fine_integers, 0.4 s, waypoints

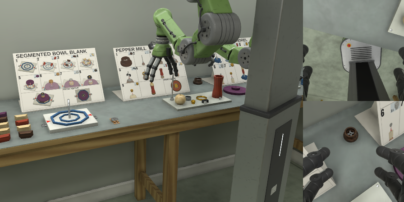R 497 -401 169, 45 -56 -69, -78 -63 0, 67, tips 18 -42 147, 18 41 147, -18 41 147, -18 -41 147. L 384 64 198, 0 0 -100, -10 -100 0, 126, tips 18 74 147, 18 -74 147, -18 -74 147, -18 74 147. Base. Camera -604 1134 603, 66 -67 -34, -71 -70 2
49722,-40079,16905,23570,-11321,10035,6669,1842,-4154,14674,1842,4115,14663,-1842,4117,14663,-1842,-4117,14663,38380,6371,19765,31338,-1548,37,12610,1842,7400,14658,1842,-7408,14653,-1842,-7408,14653,-1842,7407,14654,0,0,0

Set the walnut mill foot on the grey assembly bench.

58659,-49837,8740,23591,-11351,9978,6689,1842,-4142,14673,1842,4202,14677,-1842,4203,14676,-1842,-4202,14676,38441,6358,19745,31338,-1547,25,12610,1842,7400,14657,1842,-7408,14653,-1842,-7408,14653,-1842,7408,14653,21,4,2
